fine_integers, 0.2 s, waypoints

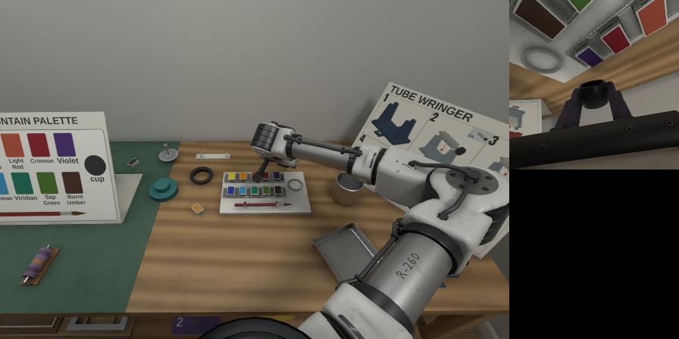R 826 -92 62, 54 -28 -80, 44 90 -2, 37. Base. Head 0 45. Camera 251 0 598, 71 0 -71, 0 -100 0
82613,-9166,6206,5624,24421,-2108,3673,0,0,0,1,7837

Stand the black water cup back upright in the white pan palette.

84364,-9721,6769,5522,27264,-1173,0,-10,-9,-1,0,7830
